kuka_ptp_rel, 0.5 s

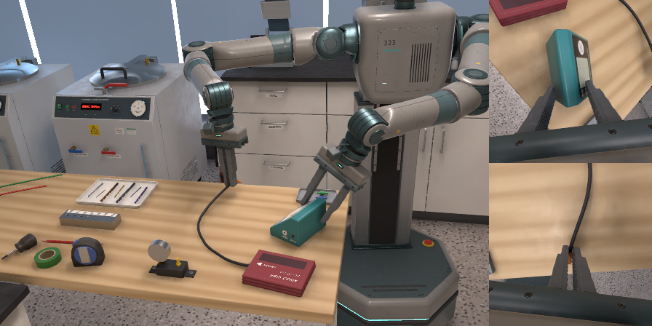R joints 14 88 -18 112 89 -82 48, 447 -560 896, 6 5 -100, -44 -89 -7, 9. L joints 83 -18 -86 46 99 -68 24, 626 -327 906, -9 -46 -88, -56 -71 42, 57. Torso joints 675. Camera 1684 -393 1578, -89 -9 -45, -6 100 -7

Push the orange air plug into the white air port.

R: PTP_REL {A1 19.22, A2 -18.02, A3 -5.97, A4 -8.84, A5 -11.95, A6 -7.42, A7 -30.68}
R: GRIP(0.0)
L: PTP_REL {A1 -0.29, A2 -0.27, A3 -0.10, A4 -0.51, A5 -0.10, A6 0.16, A7 -0.28}
L: GRIP(48.0)
SET_torso({t1 1.5})
